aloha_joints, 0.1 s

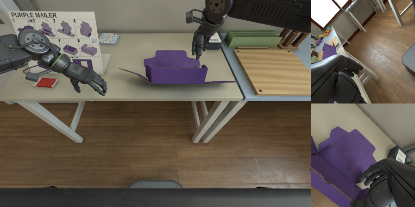R joints 112 36 -109 89 92 -72 53, 573 -153 1052, -30 0 -96, 96 -1 -30, 37, tips 13 15 105, 17 65 105, 3 65 105, -11 66 102, -24 68 92. L joints 109 65 -119 101 -47 64 104, 451 247 976, 0 -2 -100, 11 99 -2, 81, tips 13 10 103, 18 -89 104, 3 -89 106, -10 -89 102, -24 -87 86. Torso joints 715. Base. Head 0 55. Camera 125 1 1374, 56 0 -83, 0 -100 0
[1.904, 1.137, -2.069, 1.771, -0.816, 1.109, 1.819, 1.00, 0.013, 0.010, 0.103, 0.018, -0.089, 0.104, 0.003, -0.089, 0.106, -0.010, -0.089, 0.102, -0.024, -0.087, 0.086, 1.962, 0.631, -1.905, 1.557, 1.611, -1.262, 0.921, 0.46, 0.013, 0.015, 0.105, 0.017, 0.065, 0.105, 0.003, 0.065, 0.105, -0.011, 0.066, 0.102, -0.024, 0.068, 0.092, 0.715, 0.000, 0.000, 0.000, 0.003, 0.968]

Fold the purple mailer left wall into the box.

[1.905, 1.137, -2.068, 1.771, -0.816, 1.111, 1.821, 1.00, 0.013, 0.010, 0.103, 0.018, -0.089, 0.104, 0.003, -0.089, 0.106, -0.010, -0.089, 0.102, -0.024, -0.088, 0.085, 1.957, 0.640, -2.005, 1.633, 1.578, -1.164, 0.992, 0.39, 0.013, 0.022, 0.103, 0.018, 0.061, 0.105, 0.003, 0.062, 0.105, -0.011, 0.061, 0.102, -0.024, 0.063, 0.092, 0.714, 0.000, 0.000, 0.000, 0.003, 0.968]
